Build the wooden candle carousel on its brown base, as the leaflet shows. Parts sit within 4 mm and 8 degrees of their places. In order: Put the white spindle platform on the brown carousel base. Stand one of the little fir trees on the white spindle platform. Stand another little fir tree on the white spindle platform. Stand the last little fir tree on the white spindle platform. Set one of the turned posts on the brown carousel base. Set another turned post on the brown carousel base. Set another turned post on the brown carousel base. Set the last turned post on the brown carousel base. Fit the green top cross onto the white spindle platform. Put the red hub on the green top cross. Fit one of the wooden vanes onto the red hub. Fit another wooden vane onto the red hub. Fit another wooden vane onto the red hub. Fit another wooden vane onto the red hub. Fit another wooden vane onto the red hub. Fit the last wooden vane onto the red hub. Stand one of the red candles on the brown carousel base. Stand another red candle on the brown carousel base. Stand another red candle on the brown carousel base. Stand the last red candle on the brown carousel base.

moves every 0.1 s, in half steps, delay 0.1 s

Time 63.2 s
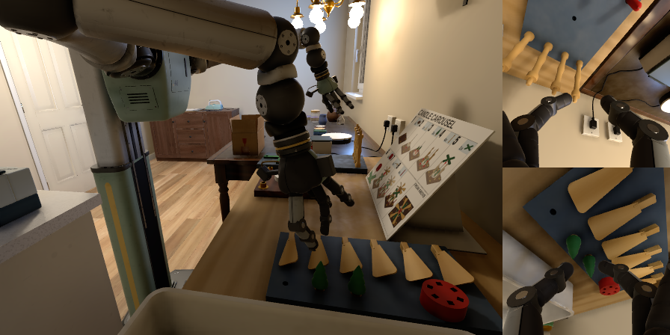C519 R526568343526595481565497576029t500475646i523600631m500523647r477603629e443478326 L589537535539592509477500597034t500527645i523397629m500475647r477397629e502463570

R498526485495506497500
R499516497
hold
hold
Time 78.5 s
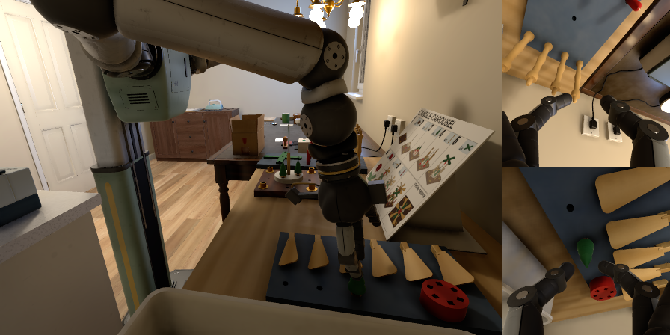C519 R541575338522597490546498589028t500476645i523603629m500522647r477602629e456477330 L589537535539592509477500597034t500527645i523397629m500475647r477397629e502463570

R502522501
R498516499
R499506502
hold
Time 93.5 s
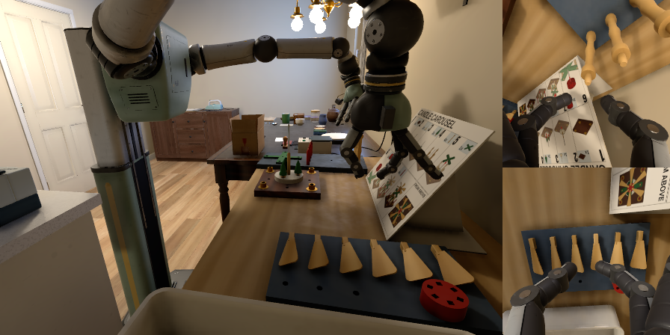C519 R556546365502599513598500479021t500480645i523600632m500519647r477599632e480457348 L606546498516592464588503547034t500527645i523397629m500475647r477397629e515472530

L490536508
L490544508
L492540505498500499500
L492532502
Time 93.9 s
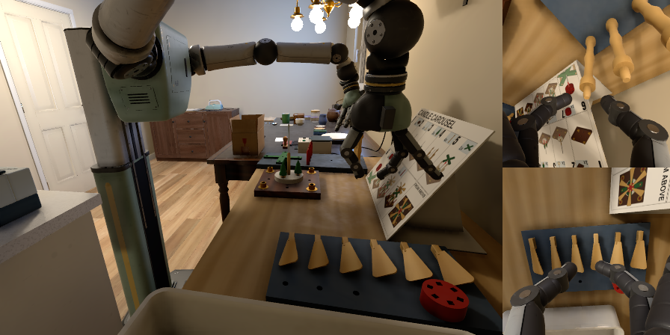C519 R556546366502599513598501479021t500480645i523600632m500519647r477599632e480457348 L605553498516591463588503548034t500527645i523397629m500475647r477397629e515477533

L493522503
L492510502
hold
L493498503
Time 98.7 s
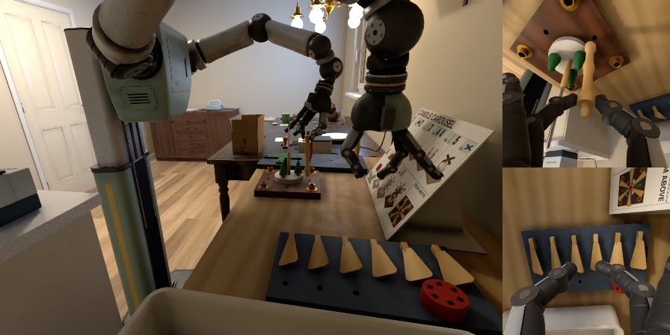C519 R556546365502599513598501479021t500480645i523600632m500519647r477599632e480457348 L548549468465591479556503417017t500518645i523414642m500483646r477414642e511454527

hold
hold
L502498504
hold
hold
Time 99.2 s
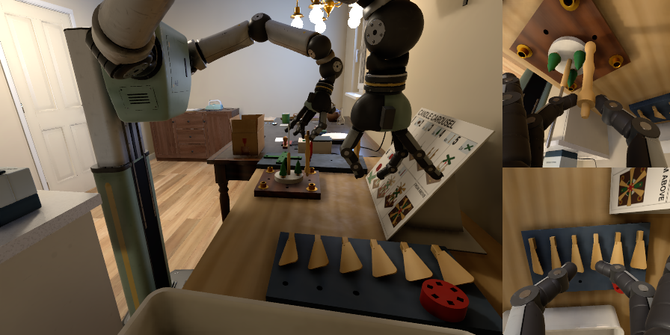C519 R556546365502599513598501479021t500480645i523600632m500519647r477599632e480457348 L548549468465591479556503417017t500518645i523414642m500483646r477414642e511454526

hold
L502502497503500499500
L507508492
L505510491
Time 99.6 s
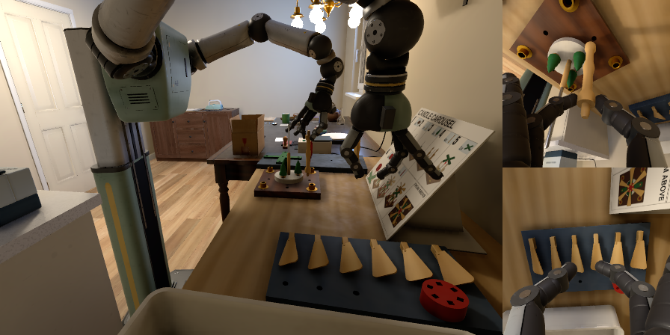C519 R556546366502599513598500479021t500480645i523600632m500519647r477599632e480457348 L549550467465591480556504417017t500518645i523414642m500483646r477414642e511455523

L502510497
L499506502500500500500
hold
hold
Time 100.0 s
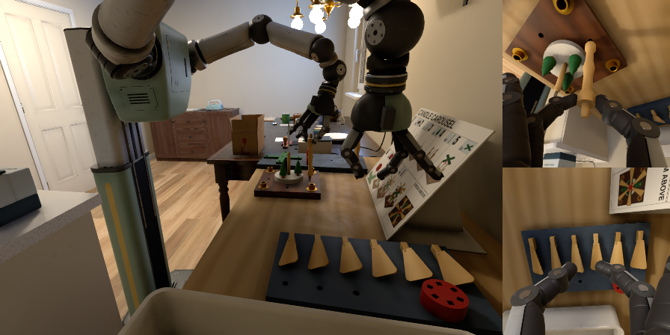C519 R556546365502599513598501479021t500480645i523600632m500519647r477599632e480457348 L550552466464591481556504417017t500518645i523414642m500483646r477414642e511456522

hold
L498500503
L498504503
L496504502
L496504502
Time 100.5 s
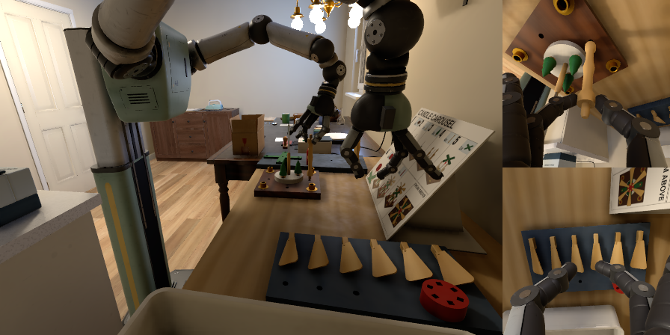C519 R556546365502599513598501479021t500480645i523600632m500519647r477599632e480457348 L550552466464591481556504417017t500518645i523414642m500483646r477414642e511456522

L496506502
L497506501
hold
hold
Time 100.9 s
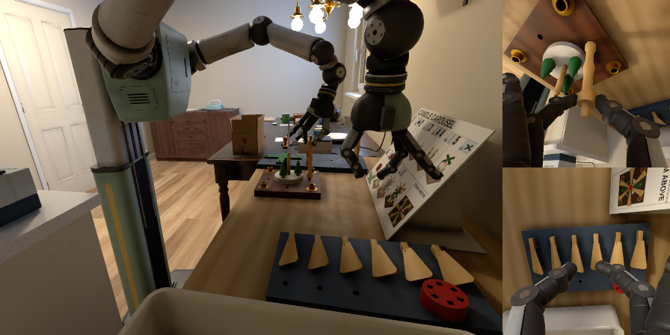C519 R556546365502599513598501479021t500480645i523600632m500519647r477599632e480457348 L550554466464591481556504417017t500518645i523414642m500483646r477414642e512457522

hold
L498510503
L497520505
L496514502
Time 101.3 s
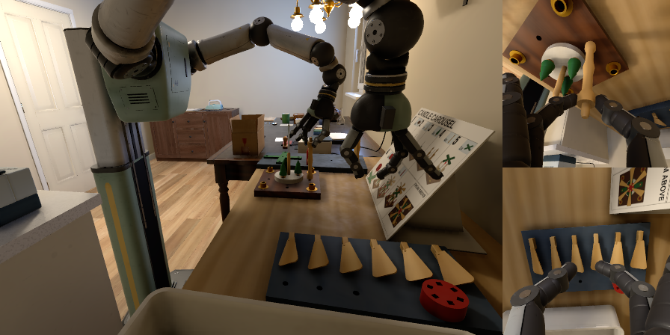C519 R556546365502599513598501479021t500480645i523600632m500519647r477599632e480457348 L550556466464591481556504417017t500518645i523414642m500483646r477414642e512459522

hold
hold
hold
L498500503t500497499i500497498m500505499r500497498
Lt500501500i500499500m500501500r500499500
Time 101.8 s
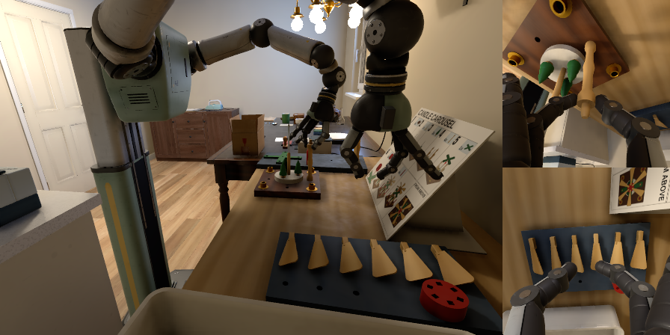C519 R556546365502599513598501479021t500480645i523600632m500519647r477599632e480457348 L550557466465591481556504417017t500518645i523414642m500483647r477414642e512459522

L496500502m500499500
Lt500501500
Lt500501500m500499500
Lt500502500m500499500
L498492503t500505500i500498499m500495500r500498499
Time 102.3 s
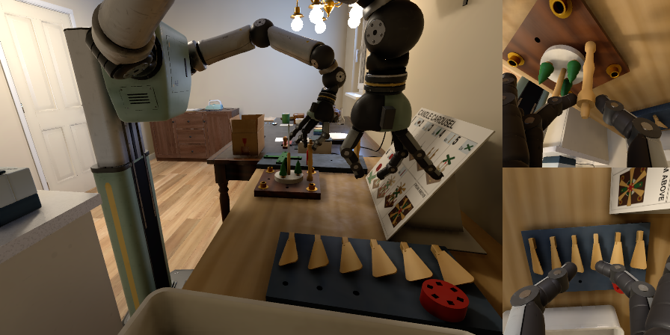C519 R556546365502599513598501479021t500480645i523600632m500519647r477599632e480457348 L550557466464591481556504417021t500520645i523414642m500482647r477414642e512459522

L498482503t500507500i500491494m500493500r500491494
L496460502i500488491r500488491
L498442503500498500500
L509446512500494500500i500492494r500492494
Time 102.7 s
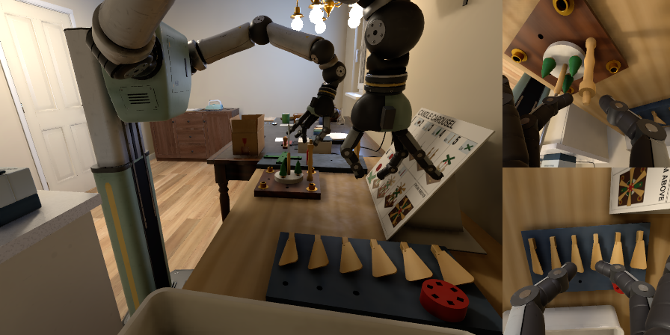C519 R556546365502599513598501479021t500480645i523600632m500519647r477599632e480457348 L550549466465591480557504418033t500526645i523405636m500475647r477405636e511454522

L521464522500488500500i500493494r500493494
L541478537499476502500
L557488549499464502500
L559494552500456500500i500498498r500498498
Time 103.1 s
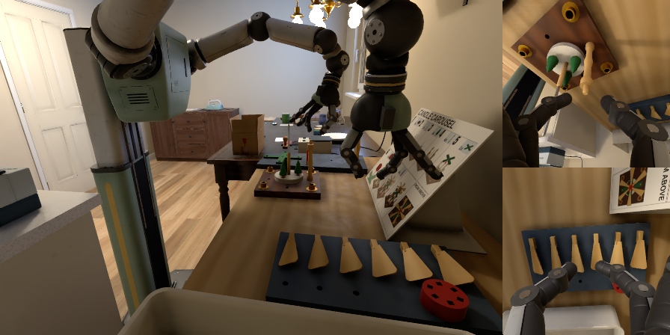C519 R556546365502599513598501479021t500480645i523600632m500519647r477599632e480457348 L559544473468591474570504429035t500527645i523398630m500475647r477399630e511454526

L556494550500456500500
L552494546500456500500
L550496545499456497500
L550498545499456497500
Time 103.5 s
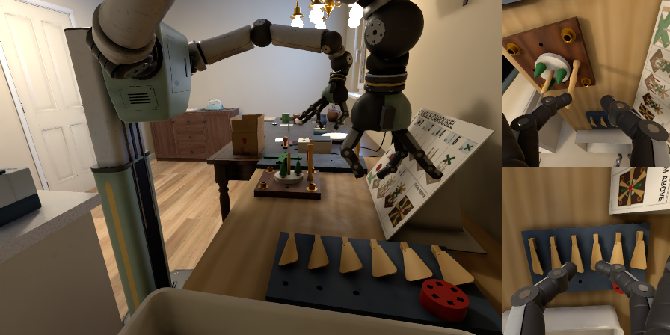C519 R556546365502599513598500479021t500480645i523600632m500519647r477599632e480457348 L572543483479591465590504456035t500527645i523397629m500475647r477397629e512458534

L549498546500456500500
L547500542500456500500
L549498542501456498500
L548498543501456498500
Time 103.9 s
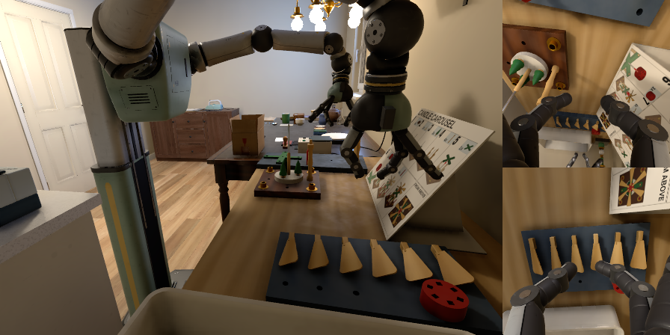C519 R556546365502599513598501479021t500480645i523600632m500519647r477599632e480457348 L584543492492591460599504489035t500527645i523397629m500475647r477397629e513463538

L547498542498456499500
L548500543498456499500
L552500546501458498500
L555500548501458498500
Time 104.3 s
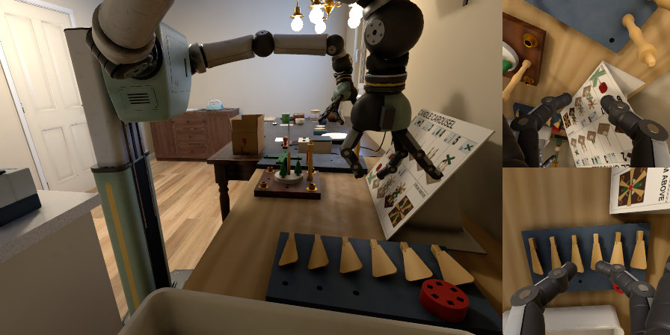C519 R556546366502599513598500479021t500480645i523600632m500519647r477599632e480457348 L596543502505591460598504522035t500527645i523397629m500475647r477397629e514467539

L555506545500458500500
L548508541498466499500
L537510532499476497500
L518516520501486498500
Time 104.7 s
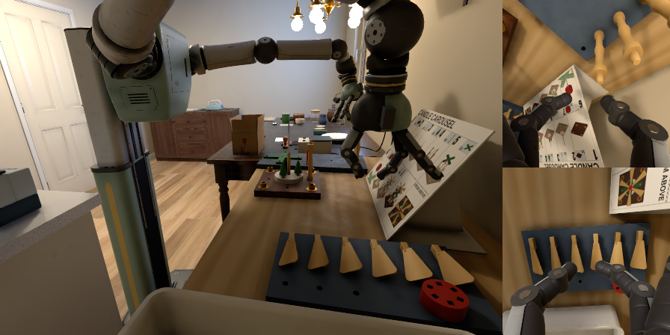C519 R556546365502599513598501479021t500480645i523600632m500519647r477599632e480457348 L608545510515591462589504546035t500527645i523397629m500475647r477397629e515475531

L502520508
L497514505
hold
L492500502
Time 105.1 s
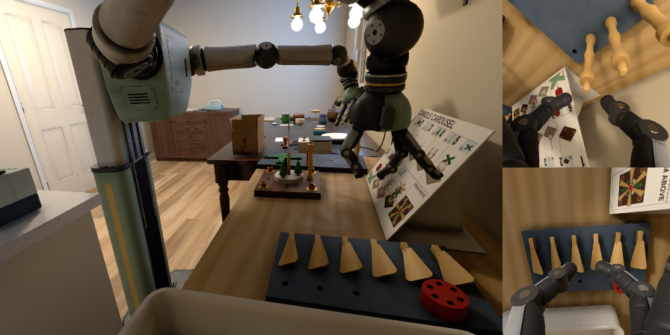C519 R556546365502599513598500479021t500480645i523600632m500519647r477599632e480457348 L609548511516591463588504548035t500527645i523397629m500475647r477397629e515478530

hold
hold
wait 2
L492498502
L489498503
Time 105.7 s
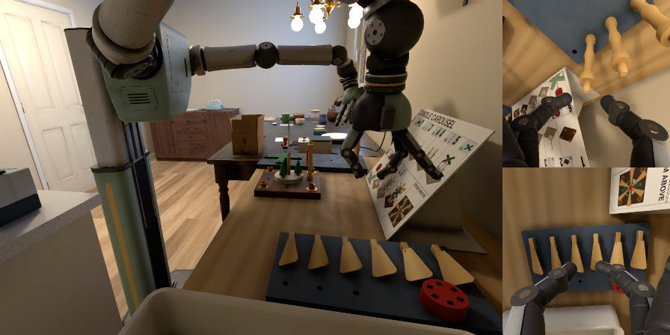C519 R556546365502599513598501479021t500480645i523600632m500519647r477599632e480457348 L609548511516591463588504548035t500527645i523397629m500475647r477397629e515478530

hold
L492498502
hold
hold
L493514500
